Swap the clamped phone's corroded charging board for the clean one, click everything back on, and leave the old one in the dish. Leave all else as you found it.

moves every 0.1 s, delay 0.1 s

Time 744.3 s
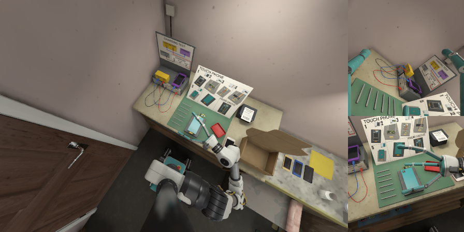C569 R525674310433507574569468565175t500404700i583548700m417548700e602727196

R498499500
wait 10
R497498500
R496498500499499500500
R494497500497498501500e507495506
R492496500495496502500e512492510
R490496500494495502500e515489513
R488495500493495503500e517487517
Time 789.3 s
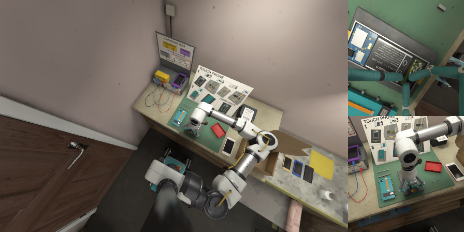C569 R535734313500600499450499413015t500486667i512507667m488507667e615652276

hold
Rt500502501i498498500m502499501
Rt500505501i496497500m504498501
Rt500505500i496497500m504498500
Rt500506500i495497500m505497500
Rt500506499i500500499m501500499
Rt500505500
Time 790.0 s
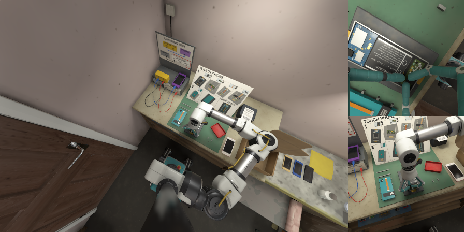C569 R535734313500600499450499413006t500493668i509505669m490505669e615652276

R499500500t500500499i496499498m503499498
Rt500499499i495498498m504498498
hold
hold
R499493500
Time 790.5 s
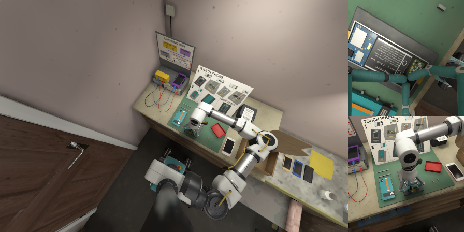C569 R535734313500600499450499413005t500495666i510504668m490505668e615652276

R503488500
R517487501500502500500
R535491501500505500500
R551496501501507500500
R561499501501508500500
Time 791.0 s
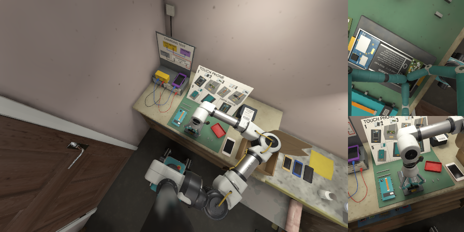C569 R542731313500600499448499415005t500495666i509503668m490504668e620651269

R565500500501508500500
R566501501500509500500
R566501501500509500500e524500452
R565501501500509500500e520499455
R565501501500509499500
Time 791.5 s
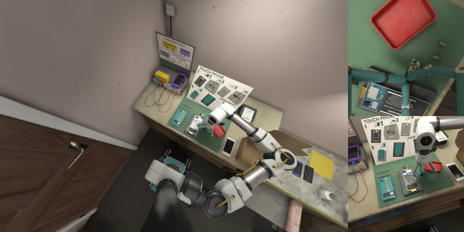C569 R568731314499600500438499422005t500495666i509503668m490505668e631651250

R562502501500508499500
R552505501500507499500
R538508500500505499500
R522507500
hold
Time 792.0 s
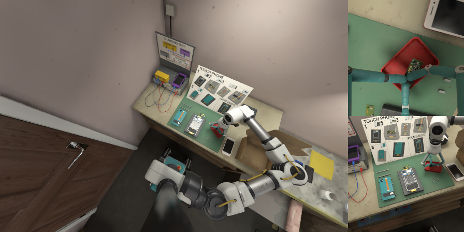C569 R589733315499600500430499428005t500495666i509503668m490505668e635652239

hold
hold
hold
R498499499500501500500
R497501499501504500500
R497503498501507500500
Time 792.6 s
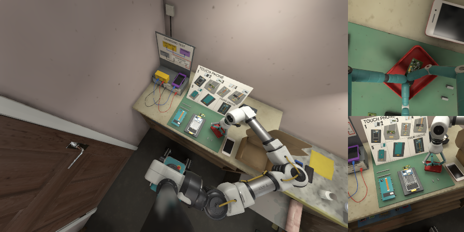C569 R591734315500600500430500429005t500495666i509503668m490505668e635652238

R497505498500507500500
R497505498500506500500
R498506499
R498506499500503500500
R498506499
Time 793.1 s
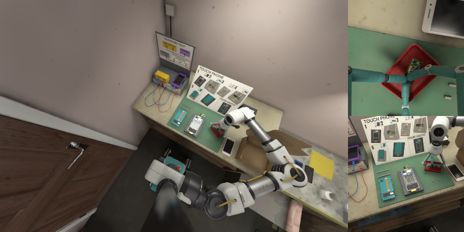C569 R590737314500600500424500434005t500495666i509503668m490505668e635654238

R498506499
R499506500
R499505499
R499503500
hold
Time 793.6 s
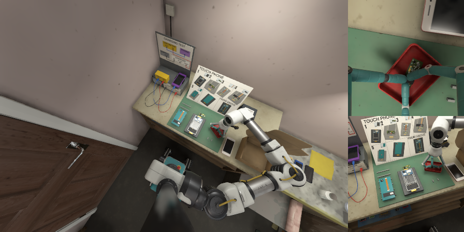C569 R590739314500600500423500436005t500495666i509503668m490505668e635655238

hold
hold
Rt500499500i497500498m504499498
Rt500496501i499502499m501501499
R499499499t500492501i502504500m498502500
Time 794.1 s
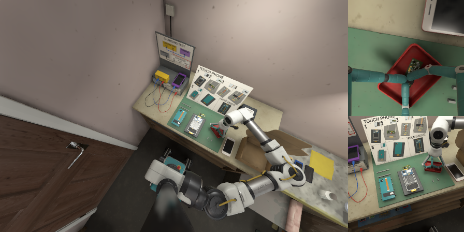C569 R590740314499600500424500436006t500494667i510503667m490505668e635655238

Rt500492501i503504500m497503500
Ri504503500
Ri502501500
R498494500t500499500
R498484501m499501500
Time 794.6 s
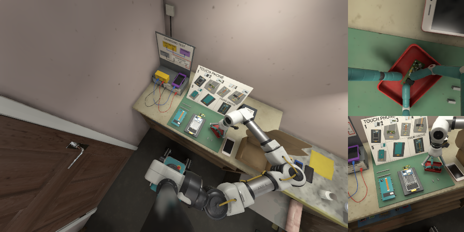C569 R590740314499600500424500436017t500485668i513508667m487507668e635655238

R490479510500496499500m499500500
R478481524500491499500e491491529
R465489538500485499500e483494548
R458495548500483500500m501500500
R455499551500481500500
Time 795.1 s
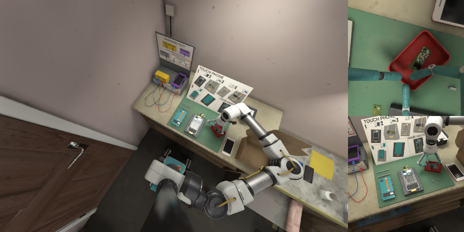C569 R582734324500600500432500426017t500485668i513508667m487508668e630652251

R454501552500481500500
R454502551501481500500
R454503550501481500500
R460504544501483500500
R468507535501486499500
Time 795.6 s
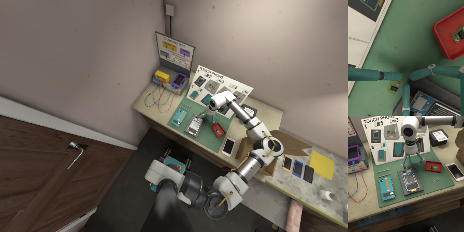C569 R564735344500600499454499411017t500485668i513508667m487508668e616654273

R478508524501491499500
R488506512501495500500
hold
hold
hold
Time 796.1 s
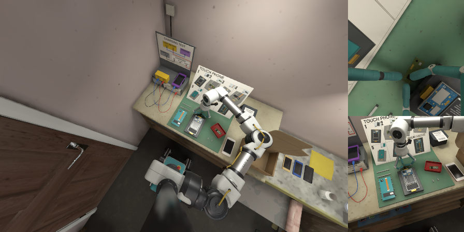C569 R559737350500600500461500408017t500485668i513508667m487508668e611655278

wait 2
R499500500t500501500
R499503500
R499505500
R498506499
R498506499500501500500
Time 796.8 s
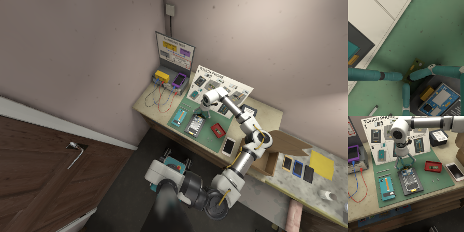C569 R559739350500600500461500408016t500486668i513508667m487508668e611656278

R498505499
hold
hold
hold
Rt500501500i499499500m501500500
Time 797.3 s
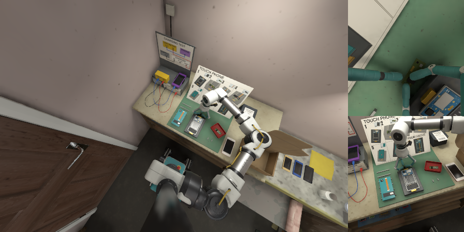C569 R559740350500600500460500408016t500486668i513508667m488507667e611657278

Rt500505500i496497500m504498500
hold
Rt500505500i496498500m504498500
Rt500505500i499500500m501500500
Rt500505500m500500499
Rt500505500
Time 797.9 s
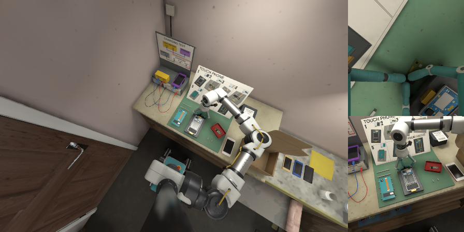C569 R559741350500600500461500408006t500495668i510505668m490505668e611657278

Rt500500499i497499498m503498498
hold
Rt500500499i495498498m505498499
hold
hold
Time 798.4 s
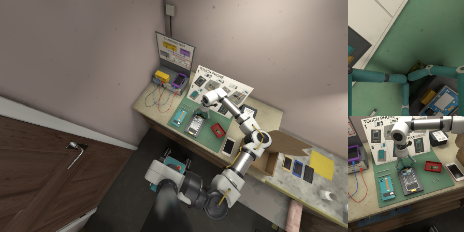C569 R559741350500600500461500408004t500496666i510505668m490504667e611657278

Ri495498498
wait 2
R499492500
R498484498
R493473491
R486467480e506481494
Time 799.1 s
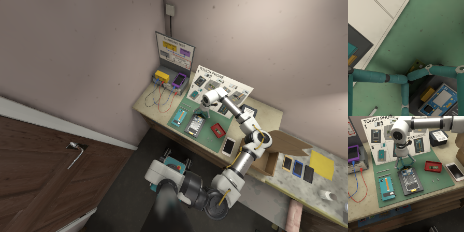C569 R559737349500600500461500408004t500496666i510504668m490504668e612655278

R476472465500500499500
R468482452
R462492444
R461496441499499500500
R460496441
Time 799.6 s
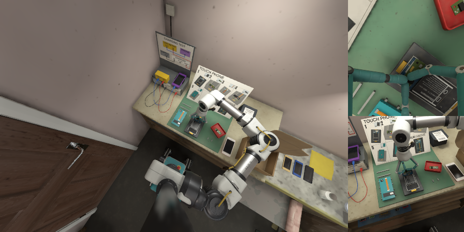C569 R547730332501600501461501408004t500496666i510504668m490504668e615650275

R461497442
R467501451
R475506463
R485507478
R492504489
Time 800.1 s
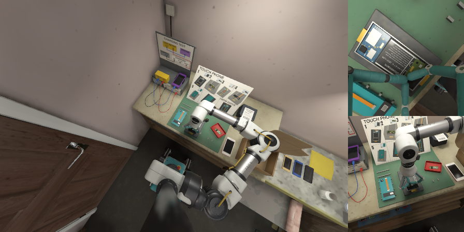C569 R536731313501600500461501408004t500496666i510504668m490504668e615651275

hold
hold
hold
hold
R498500500500501500500
R498501500500503500500
